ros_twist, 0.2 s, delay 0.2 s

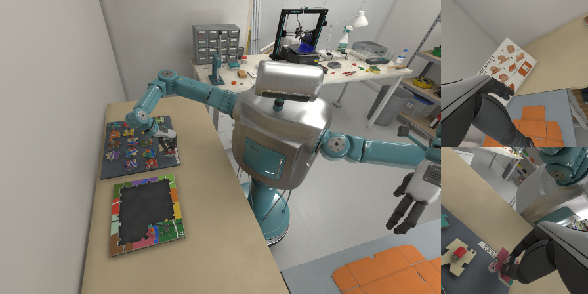R 378 -376 875, 0 0 -100, -79 61 0, 2, tips 15 35 124, 15 60 126, 7 44 68. L 360 421 1127, 0 0 -100, -100 0 0, 96, tips 15 12 123, 21 -106 124, 4 -106 125. Base. Camera 863 223 1578, -62 -40 -68, -58 81 5

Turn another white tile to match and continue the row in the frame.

right_twist: {linear: {x: 0.004, y: -0.002, z: 0.004}, angular: {x: 0.00, y: 0.01, z: -1.26}}
right_gripper: {position: 0.000}
right_thumb: {thumb_x: 0.000, thumb_y: 0.000, thumb_z: 0.000}
right_index: {index_x: 0.000, index_y: 0.000, index_z: 0.000}
right_middle: {middle_x: 0.000, middle_y: 0.000, middle_z: 0.000}
left_twist: {linear: {x: 0.000, y: 0.000, z: 0.000}, angular: {x: 0.00, y: 0.00, z: 0.00}}
left_gripper: {position: 0.096}
left_thumb: {thumb_x: 0.000, thumb_y: 0.000, thumb_z: 0.000}
left_index: {index_x: 0.000, index_y: 0.000, index_z: 0.000}
left_middle: {middle_x: 0.000, middle_y: 0.000, middle_z: 0.000}
cmd_vel: {linear: {x: 0.000, y: 0.000}, angular: {z: 0.00}}
